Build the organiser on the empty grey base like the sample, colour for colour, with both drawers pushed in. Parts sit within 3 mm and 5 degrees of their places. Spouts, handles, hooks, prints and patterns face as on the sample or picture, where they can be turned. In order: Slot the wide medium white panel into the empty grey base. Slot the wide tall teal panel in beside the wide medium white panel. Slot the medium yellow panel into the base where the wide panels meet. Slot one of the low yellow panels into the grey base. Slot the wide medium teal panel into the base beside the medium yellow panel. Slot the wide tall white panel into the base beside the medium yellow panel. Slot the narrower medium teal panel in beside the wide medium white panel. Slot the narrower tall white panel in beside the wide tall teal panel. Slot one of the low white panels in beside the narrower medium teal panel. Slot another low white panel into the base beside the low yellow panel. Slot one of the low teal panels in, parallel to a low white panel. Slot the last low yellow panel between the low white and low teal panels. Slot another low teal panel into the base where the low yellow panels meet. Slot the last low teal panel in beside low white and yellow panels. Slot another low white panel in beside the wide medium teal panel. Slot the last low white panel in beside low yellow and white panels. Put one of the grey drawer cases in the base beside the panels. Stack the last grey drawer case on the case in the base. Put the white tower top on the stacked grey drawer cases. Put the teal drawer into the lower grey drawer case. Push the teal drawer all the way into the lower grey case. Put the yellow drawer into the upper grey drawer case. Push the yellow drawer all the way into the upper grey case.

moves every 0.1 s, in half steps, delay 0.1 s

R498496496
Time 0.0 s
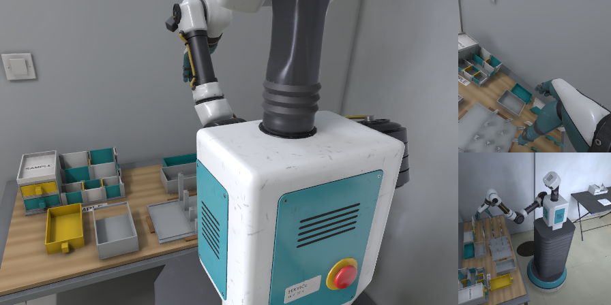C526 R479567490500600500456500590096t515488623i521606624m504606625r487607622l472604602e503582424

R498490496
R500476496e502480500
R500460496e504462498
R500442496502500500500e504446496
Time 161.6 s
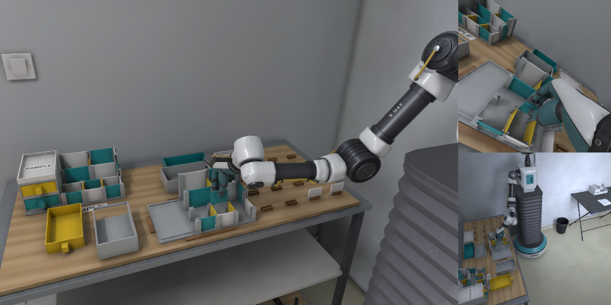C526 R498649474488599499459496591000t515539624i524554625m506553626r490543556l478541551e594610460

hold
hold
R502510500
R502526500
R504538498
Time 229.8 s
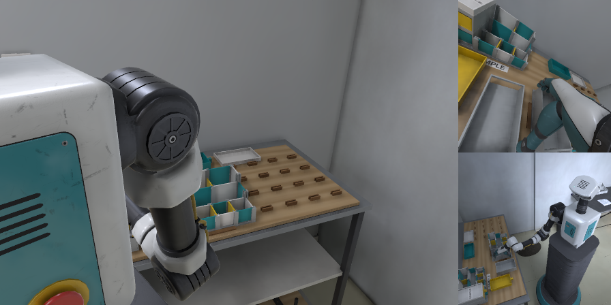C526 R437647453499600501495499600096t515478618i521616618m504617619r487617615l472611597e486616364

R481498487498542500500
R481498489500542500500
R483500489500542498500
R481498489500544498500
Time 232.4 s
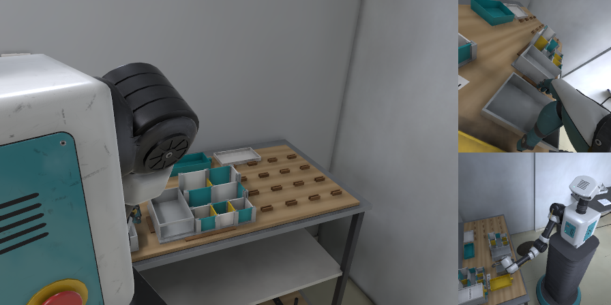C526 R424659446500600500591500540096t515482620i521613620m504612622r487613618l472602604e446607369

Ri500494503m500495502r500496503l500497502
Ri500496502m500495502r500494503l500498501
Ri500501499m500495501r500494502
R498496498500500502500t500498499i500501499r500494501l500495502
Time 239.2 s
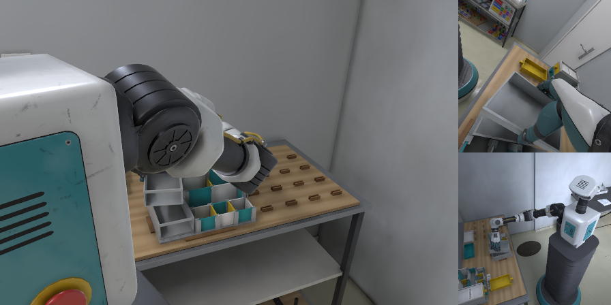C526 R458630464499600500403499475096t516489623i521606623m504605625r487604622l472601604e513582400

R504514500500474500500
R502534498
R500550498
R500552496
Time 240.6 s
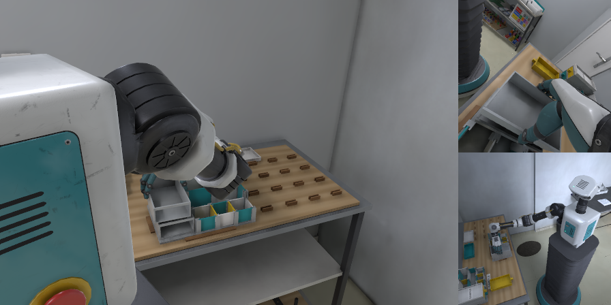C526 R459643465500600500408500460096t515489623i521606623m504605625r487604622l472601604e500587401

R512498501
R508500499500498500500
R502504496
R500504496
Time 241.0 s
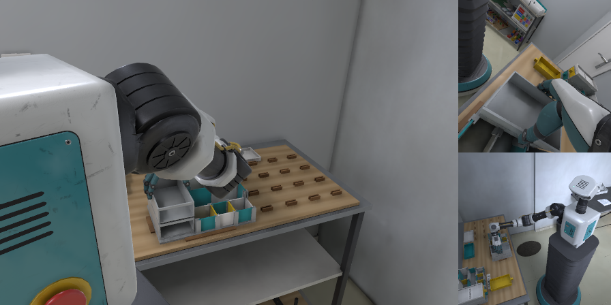C526 R461644466500600500409500459096t515489623i521606623m504605625r487604622l472601604e500587402

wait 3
Rt497519503
hold
R500494496
hold
hold
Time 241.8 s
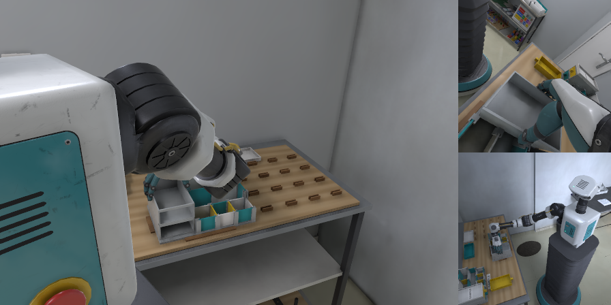C526 R461645465500600500409500459096t515488623i521606623m504604625r487604622l472601604e500587402

Rt498510502i500495502m500495501r500497501
Rt500501500i500500501m500500501r500501500
R500494496t500498500i500502499m500502500r500502500l500502499
Rt500496499i500502498m500504498r500504498l500505497
Rt500492497i500509493m500510494r500509495l500510494
Rt500489494i500512491m500508496l500509494
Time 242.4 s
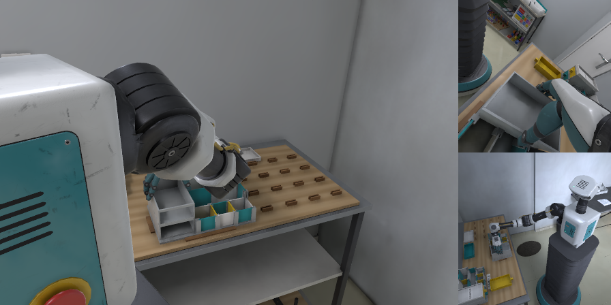C526 R461644465500600500409500458096t515485622i521609623m504607625r487606622l472603603e500587402

Rt500494496i500508493l500505497
Rt500500498i500501499l500501499
Rt500503500i500495504l499502498
Rt500502500
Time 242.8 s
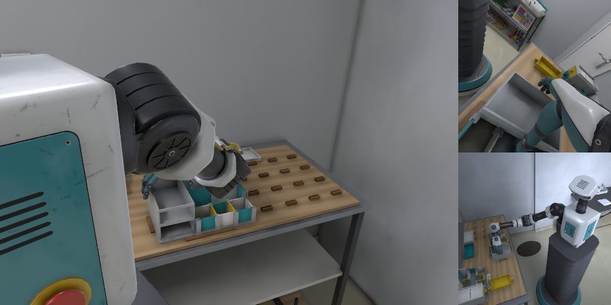C526 R462644465500600500409500459096t515478618i521619615m504615621r487614617l472610598e500587402

Rl499503498
Rl499503498
R500484496
R500464496
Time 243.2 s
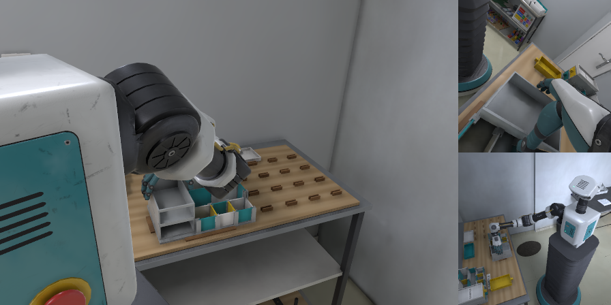C526 R461644465500600501409500458096t515480618i521614619m504615621r487614617l472611597e500587402

R504446498500502500500t500498499i500502499m500502498r501503498l500502498
R510444501500508500500
R526454506500516500500
R545464515500526500500
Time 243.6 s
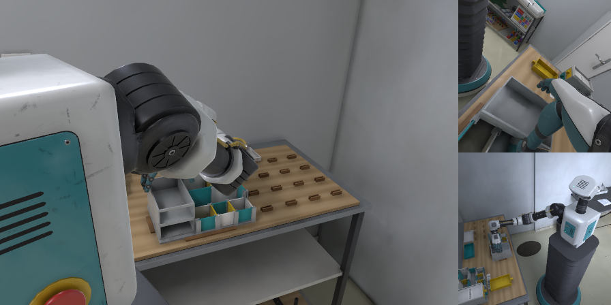C526 R462637466500600501408500460096t515478617i521615619m504616620r488617616l472612597e504585402

R562474523502534500500
R572480525502540500500
R574486524502542502500
R572488525502542502500
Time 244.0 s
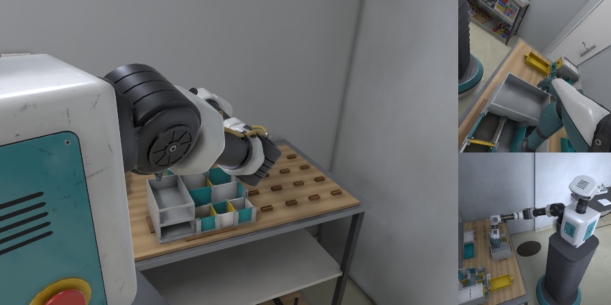C526 R473632470501600501402501480096t515478617i521616618m504617619r488617615l472611597e517577401

R572492523500542502500
R570494523500540500500
R572496523502542500500
R570496523502542500500
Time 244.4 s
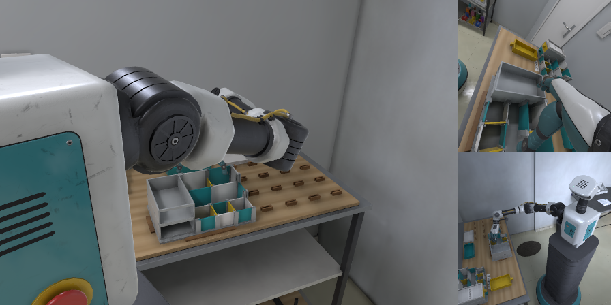C526 R487631475500600501400500508096t515478617i521616618m504617619r488617615l472611597e527568399

R570494523502542500500
R568494523500540500500
R567494521502540500500
R565496519502542500500
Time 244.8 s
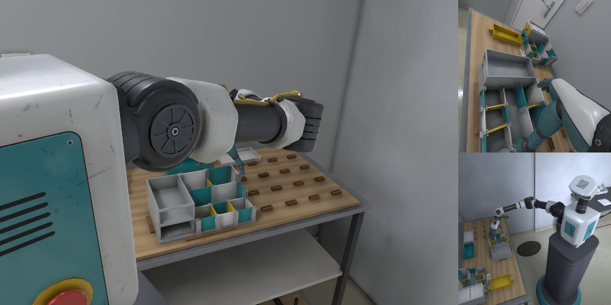C526 R501630480500600502406499535096t515478617i521616618m504617619r488617615l472611597e533558398

R565498519502542500500
R565502519500542502500
R565506519500540502500
R565512517500540500500
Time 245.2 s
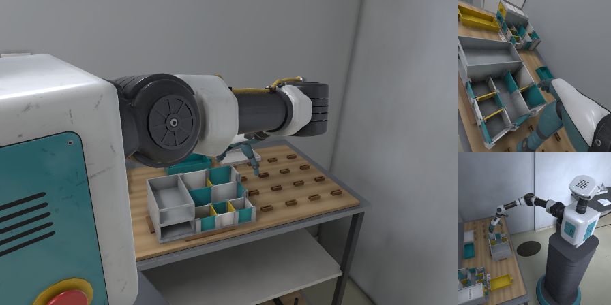C526 R514631485499600502419498559096t515478617i521616618m504617619r488617615l472612597e536552398

R563522515502542500500
R559532514502542500500
R555546512502540500500
R547558510502538500500
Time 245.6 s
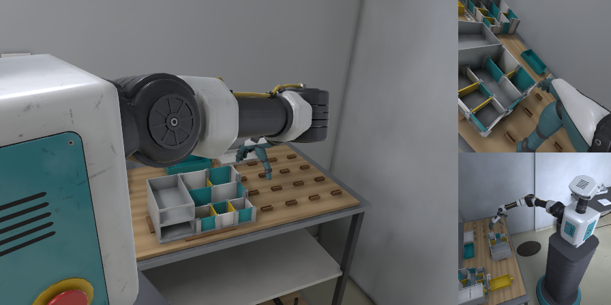C526 R526636489499600503439497579096t515478617i521616618m504617619r488617615l472612597e536556396

R534562505500532498500
R518554501500524498500
R504534498500514498500
R498514496
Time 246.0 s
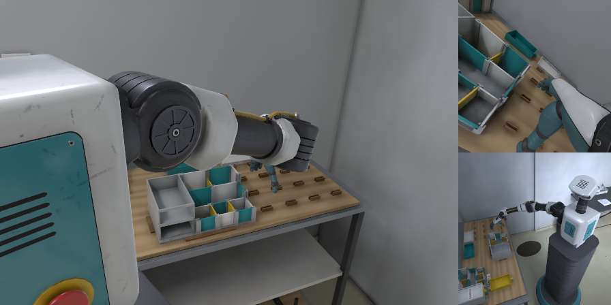C526 R534647492500600503458497591096t515478617i521616618m504617619r488617615l472612597e530569396

hold
hold
hold
hold
hold
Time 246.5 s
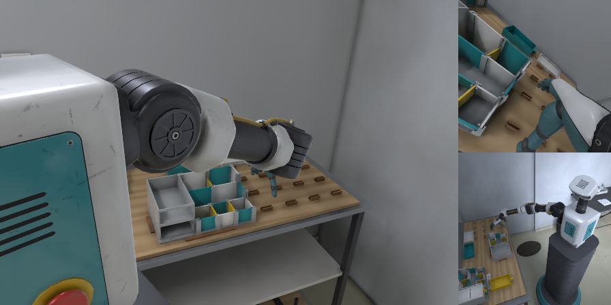C526 R535650492500600503460497592096t515478617i521616618m504617619r488617615l472612597e528572396

R492494493
hold
R492492493
hold
hold
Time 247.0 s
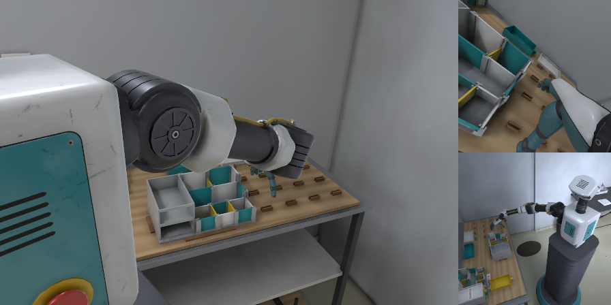C526 R534650492500600503460497592096t515478617i521616618m504617619r488617615l472612597e529571395

hold
hold
B499497502
B498494505
B497490507
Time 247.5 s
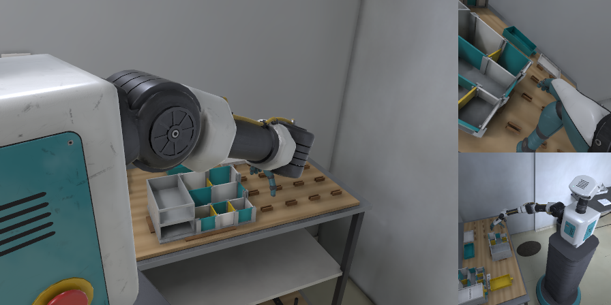C526 R534649492500600503460497592096t515478617i521616618m504617619r488617615l472613596e530571396

R500498496 B496487509
B494483512
B493481515
B492478517
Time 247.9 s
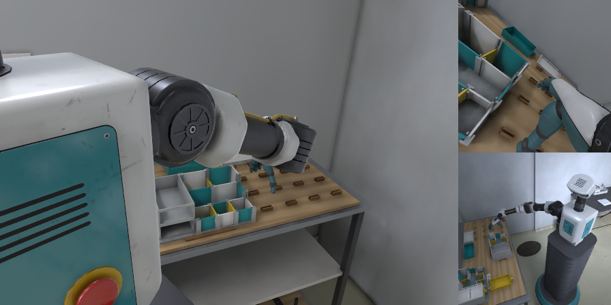C526 R534650497500600503457497590096t515478617i521616618m504617619r488617615l472613596e532571400

B492475518
B491472520
B491470522
B490468525
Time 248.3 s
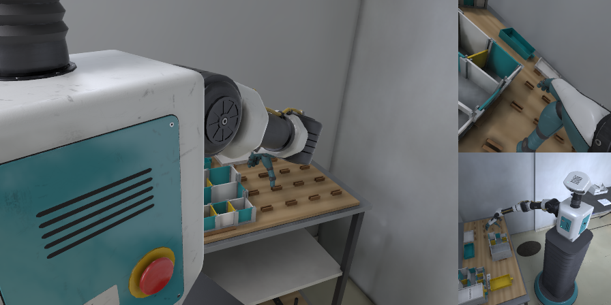C526 R533650506500600503452497588096t515478617i521616618m504617619r488617615l472613596e536571409

B489466526
B488463527
B488462528
B487461529
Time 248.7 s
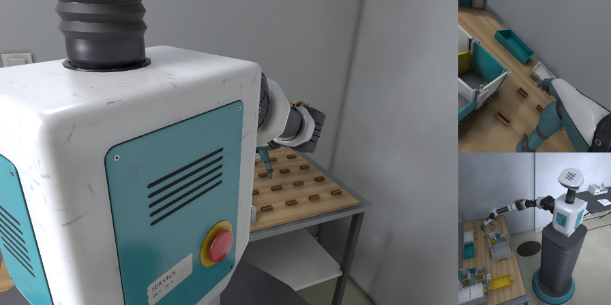C526 R531650519500600503446497584096t515478617i521616618m504617619r488617615l472613596e542571422

B487460529
B487459530
B488459530
B487459531
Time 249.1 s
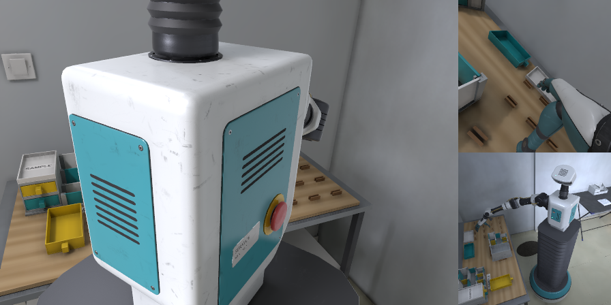C526 R529650533499600503439497579096t515478617i521616618m504617619r488617615l472613596e547571437

B487460530
B487460530
B488460529
B488462528
